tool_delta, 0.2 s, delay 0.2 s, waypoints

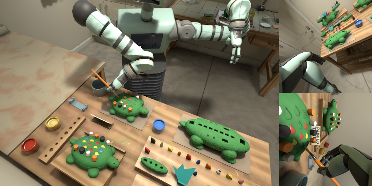R -131 514 495, -69 64 33, -43 0 -90, 8, tips 13 27 105, 20 47 105, 5 48 105. L 425 425 626, 0 100 0, -7 0 100, 81, tips 13 10 103, 18 -89 104, 3 -90 105. Base. Camera 632, 1 74 67, 100 -2 0

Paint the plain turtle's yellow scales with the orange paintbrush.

R503499501500500500492t501504500i500498500m500498500 L499500500500500500500 B500500500
